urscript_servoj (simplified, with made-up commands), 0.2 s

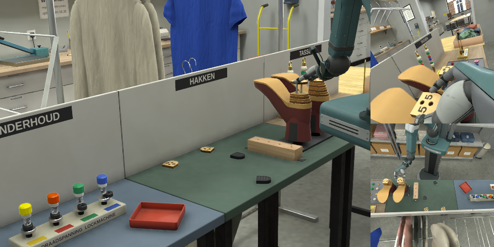R joints 13 34 131 -51 72, 618 -92 1059, 77 41 -49, 46 -89 -2, 30, tips 15 15 124, 16 77 125, 6 44 67. Torso joints 738. Base. Camera -924 1005 1440, 89 -36 -28, -39 -92 -4
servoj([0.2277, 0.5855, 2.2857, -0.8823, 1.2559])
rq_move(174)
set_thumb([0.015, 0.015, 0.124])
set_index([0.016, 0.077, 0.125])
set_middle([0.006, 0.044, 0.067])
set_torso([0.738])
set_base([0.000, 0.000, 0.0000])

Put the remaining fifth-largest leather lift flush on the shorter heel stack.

servoj([0.2290, 0.5986, 2.2857, -0.8888, 1.2628])
rq_move(215)
set_thumb([0.016, 0.020, 0.124])
set_index([0.015, 0.073, 0.125])
